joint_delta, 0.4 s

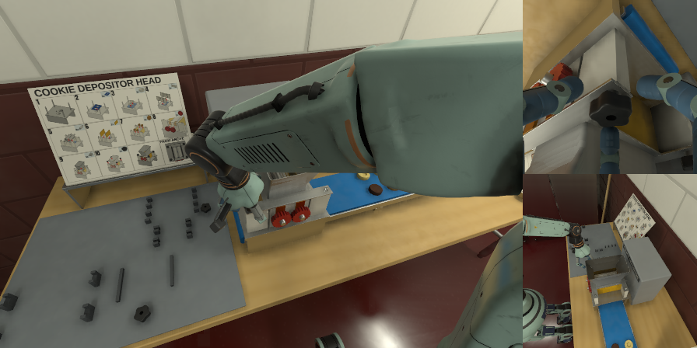R joints -28 -1 114 -27 54 25, 385 117 996, 22 -21 -95, 93 32 15, 50, tips 0 -33 146, 29 16 146, -29 17 146. Torso joints 184. Base. Camera 56 186 1437, 68 -21 -70, -29 -96 0

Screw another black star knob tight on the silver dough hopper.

R541450557555390195501t500499500i501500500m500501500 B500500500
